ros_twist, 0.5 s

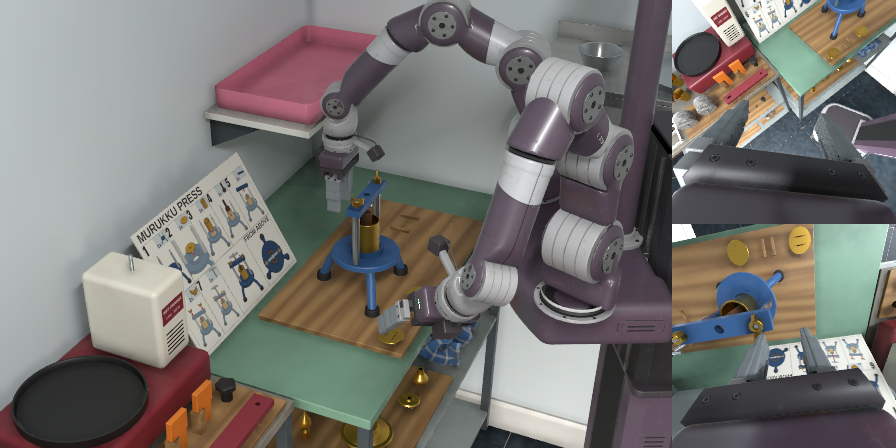R 434 -292 281, 0 0 -100, 41 91 0, 45. L 328 242 349, 40 -55 -73, -91 -31 -26, 94. Base. Camera 472 1497 1269, -2 -86 -50, -100 2 0

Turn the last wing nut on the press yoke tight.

right_twist: {linear: {x: -0.097, y: 0.009, z: -0.001}, angular: {x: 0.00, y: 0.00, z: 0.31}}
right_gripper: {position: 0.046}
left_twist: {linear: {x: -0.001, y: -0.001, z: 0.001}, angular: {x: 0.00, y: 0.00, z: 0.00}}
left_gripper: {position: 0.094}
cmd_vel: {linear: {x: 0.000, y: 0.000}, angular: {z: 0.000}}
